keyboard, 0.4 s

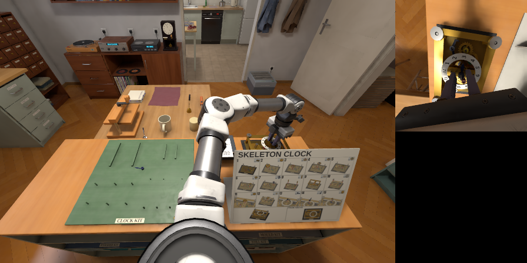R 375 571 498, 1 100 0, 38 0 -93, 23. Base. Camera 662, 0 71 70, 100 0 0

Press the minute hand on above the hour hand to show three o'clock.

> a1 r14 q1 z3
